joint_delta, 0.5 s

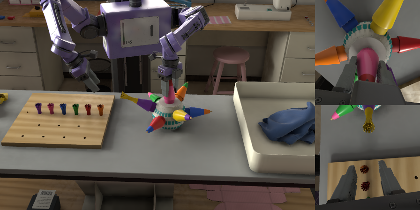R joints 157 34 2 95 20 -76 116, 507 -289 190, 2 51 -86, 97 -23 -11, 43. L joints 110 -1 67 48 86 107 -144, 603 0 167, 0 0 -100, 43 -90 0, 41. Torso joints 626. Base. Camera 1866 -440 940, -81 25 -53, 29 96 0

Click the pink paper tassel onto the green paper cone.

R563415376556364483515500 L500502501502498502609494 B500500500
